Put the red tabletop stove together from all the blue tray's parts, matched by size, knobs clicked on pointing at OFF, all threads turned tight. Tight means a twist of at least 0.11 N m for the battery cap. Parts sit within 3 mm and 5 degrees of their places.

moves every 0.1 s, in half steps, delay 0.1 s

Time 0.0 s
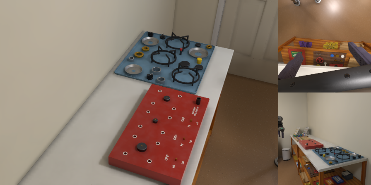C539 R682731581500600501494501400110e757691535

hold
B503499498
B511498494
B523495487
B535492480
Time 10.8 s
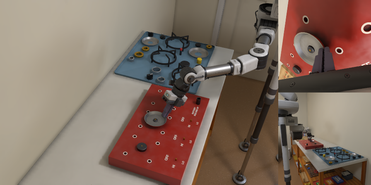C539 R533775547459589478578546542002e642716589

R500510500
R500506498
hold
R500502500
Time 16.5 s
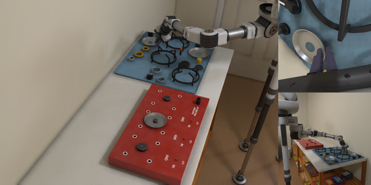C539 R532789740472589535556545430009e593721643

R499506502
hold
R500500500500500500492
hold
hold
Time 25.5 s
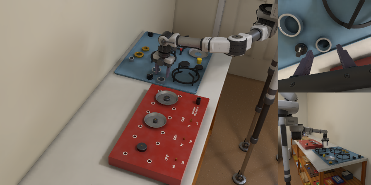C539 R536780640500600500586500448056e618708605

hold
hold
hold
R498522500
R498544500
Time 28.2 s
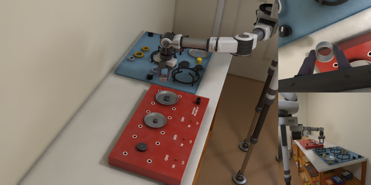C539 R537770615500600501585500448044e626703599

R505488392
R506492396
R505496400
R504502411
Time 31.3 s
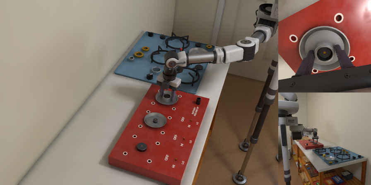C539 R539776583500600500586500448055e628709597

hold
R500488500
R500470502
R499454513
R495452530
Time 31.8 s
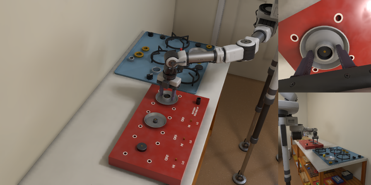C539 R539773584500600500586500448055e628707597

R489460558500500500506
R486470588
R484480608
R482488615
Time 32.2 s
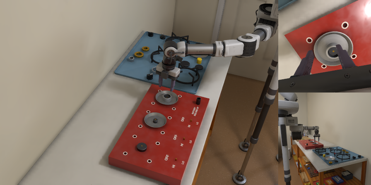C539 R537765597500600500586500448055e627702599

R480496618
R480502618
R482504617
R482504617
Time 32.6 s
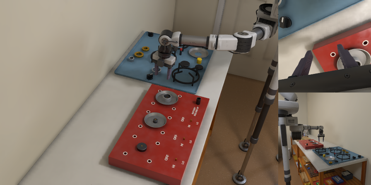C539 R533765620500600500586500448061e620701604

R482506617
R482506617
R482506617500502500500
R480506618
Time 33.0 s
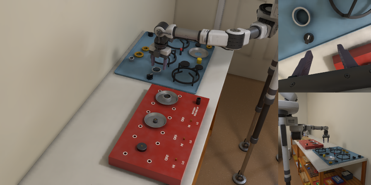C539 R529766644500600500586500448061e612701613

R480506618
R480506618
R482506617
R482508617
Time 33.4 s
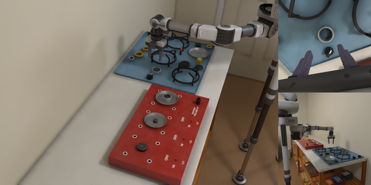C539 R525767667500600500585500448061e602702625

R482508617
R480506618
R480508618
R482510617
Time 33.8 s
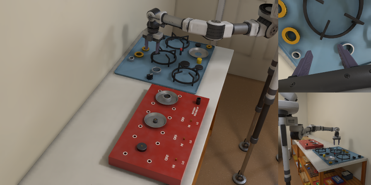C539 R521768691500600500585500448061e594704642

R482518615
R482524615
R482534607
R485544594
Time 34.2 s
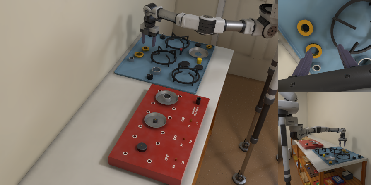C539 R517772714500600500585500448061e589708663

R489550568
R493546541
R495532515
R499516504
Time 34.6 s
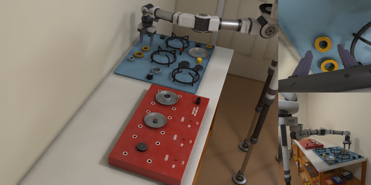C539 R515781726500600500585500448061e588714675

hold
R500500500
hold
R500502498
R500520498
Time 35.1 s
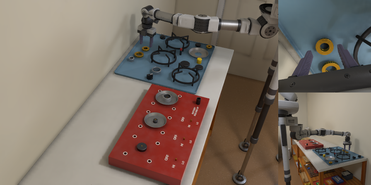C539 R515783726500600500585500448061e588714675

R498538499
R498542500
R500534500
hold
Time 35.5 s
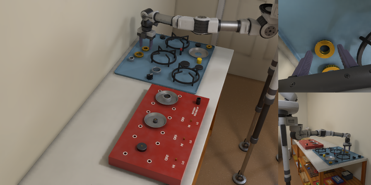C539 R515789726500600500585500447061e588718676

R500506498
hold
R500500500500500500483
hold
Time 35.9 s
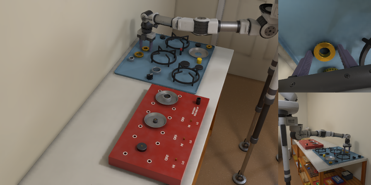C539 R515790726500600500585500448061e588718676

R500500500
hold
hold
hold
R500490500
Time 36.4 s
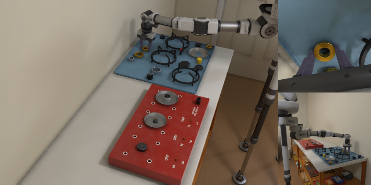C539 R515790726500600500585500448048e588718676

R500470498
R502446489
R504426474
R509422453
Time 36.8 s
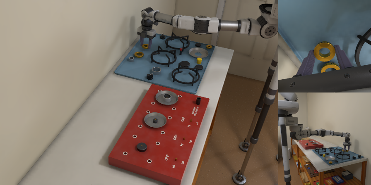C539 R515782724500600500585500447048e588713672

R512426427
R515444406
R516460393
R519474389
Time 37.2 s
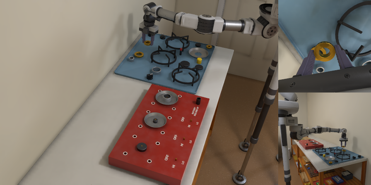C539 R518770707500600500585500448048e591706653

R519482387
R518488385
R518494385
R518496385
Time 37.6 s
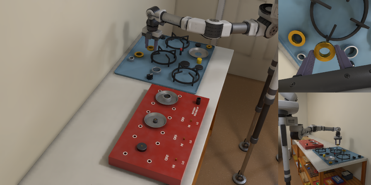C539 R522767684500600500585500448048e597703634

R518496385
R518496383
R518496385
R518496385
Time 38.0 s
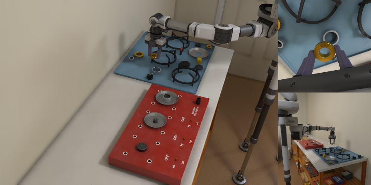C539 R526767661500600500585500448048e606702620

R518496385
R518498385
R518498385
R518496385
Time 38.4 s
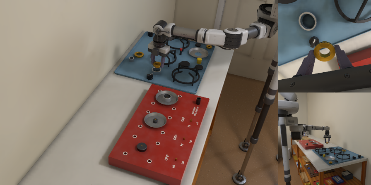C539 R530766638500600500585500448048e615702609

R518496385
R518496385
R518498385
R518498385
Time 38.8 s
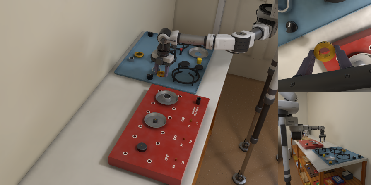C539 R534765615500600500585500448048e623702602

R518500385
R517502387
R516506392
R514510412
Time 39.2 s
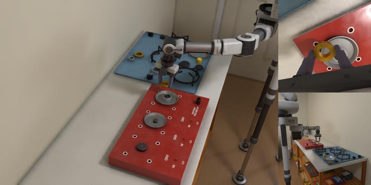C539 R538766592500600500585500447048e627704598

R510514438
R506512466
R501506485
hold
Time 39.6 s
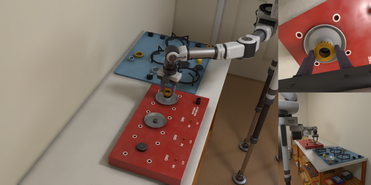C539 R539768583500600500585500448048e628706597

hold
R500500500
hold
R500502500
R500506500
R500510500
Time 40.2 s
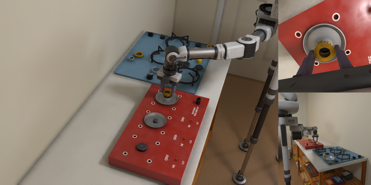C539 R539769583500600500585500448048e628706598

R500510500
R502510500
R502510500
R500512500
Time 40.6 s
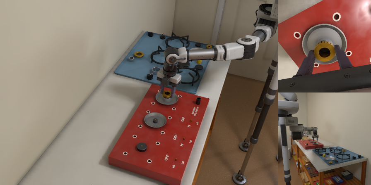C539 R539771583500600500585500448048e628707597

R500510500
R500506502
R500502500
hold
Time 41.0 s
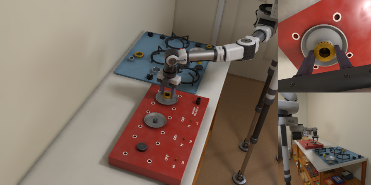C539 R539772583500600500585500448048e628708597

hold
hold
R500502500500500500512
hold
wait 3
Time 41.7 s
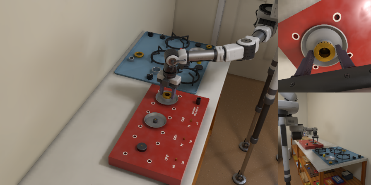C539 R539773583500600500585500448060e628708597

hold
R500488502
R500470502500502500500
R507456513500504500500
R519454530500506500500
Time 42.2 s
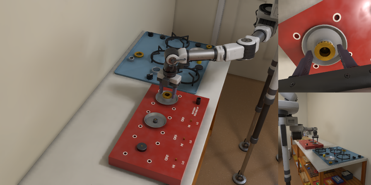C539 R539769584500600500585500447060e629705597

R535462553500510500500
R549472577500516500500
R559484593500518500500
R563496600500520500500
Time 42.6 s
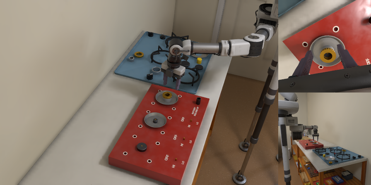C539 R547762596500600500580500440060e638700592

R565502602502520500500
R565506602501522498500
R563510602501522498500
R563512602502522500500
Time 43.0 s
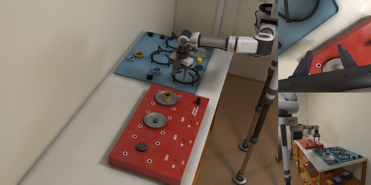C539 R559762616500600499571500429060e645697590

R563512600502522500500
R563512600500522500500
R563512600500522498500
R563512600501522498500
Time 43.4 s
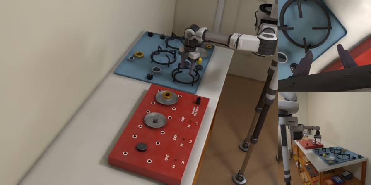C539 R571765636499600499559500419060e647696589

R563514600502522500500
R563518600502522500500
R561522601500522500500
R560528597500520500500
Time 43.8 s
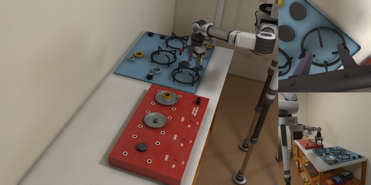C539 R584768656500600500546500411060e643696591

R556538590500518500500
R549548579502516500500
R537552559501514498500
R520548534502510500500
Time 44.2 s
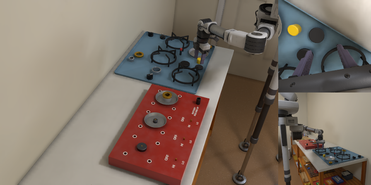C539 R594776674499600500535500406060e633699596

R508534515
R503516503500502500500
hold
hold
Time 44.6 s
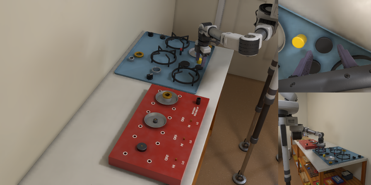C539 R596782677500600500532500405060e630702597

hold
hold
R500520502
R499538502
R499544502
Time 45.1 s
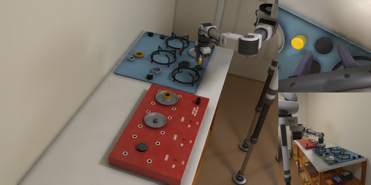C539 R596785677500600500532500405060e629703597

R500532500
R502518500
hold
hold
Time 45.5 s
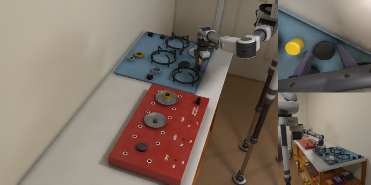C539 R596790677500600500532500405060e629706597

R500500500500500500484
hold
hold
hold
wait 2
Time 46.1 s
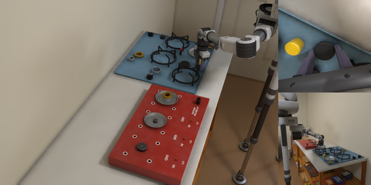C539 R596790677500600500532500405048e629706597

R500496500
R500480500
R497458497
R490434484500498500500
R480420468
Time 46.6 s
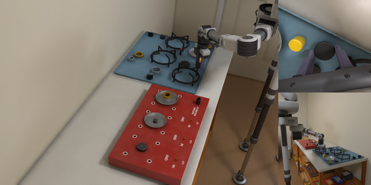C539 R595783676500600500532500405048e631701596

R467420446500496500500
R454432429500496500500
R446448412500494500500e554488475
R441462407500494500500
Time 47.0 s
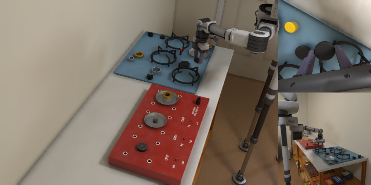C539 R587769663500600500535500406048e641695592

R438472404500494500500
R438480402
R437484400498496500500
R437488400498494500500
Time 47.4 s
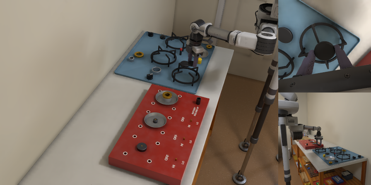C539 R575764643500600500538500407048e647696589

R437490400500494500500
R437490400500494500500
R437490400498494500500
R438490402499494502500
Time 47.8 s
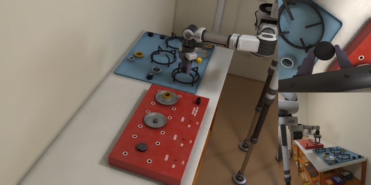C539 R563762622501600500542500409048e646697589

R438492402499494502500
R437494400
R435496400498496500500
R435500400498494500500
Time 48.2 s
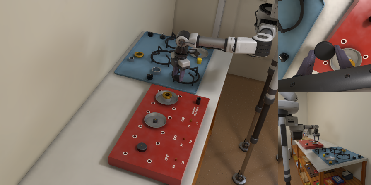C539 R551761602500600500545500411048e640699591

R439508406
R445516416500496500500
R460524442
R475526465499498502500
